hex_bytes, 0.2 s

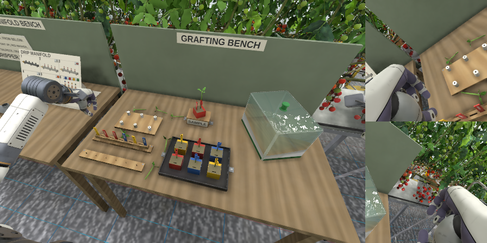R 491 321 306, 27 92 29, 63 -40 67, 16, tips 17 25 107, 17 69 108, 6 43 74, -10 40 66, -22 39 60. L -377 467 534, 0 100 9, -15 9 -98, 9, tips 15 -29 124, 15 -63 125, 6 -44 74, -10 -40 66, -21 -39 59. Base. Head 15 45. Camera 665, 0 71 71, 100 0 0

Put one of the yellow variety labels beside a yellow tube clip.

800800800800800800D548008008008008008008008008008008008008008008006FF8099C57568188B9EE07FC7FD80C80181380580180C8087F37FD807800800800800800800800800
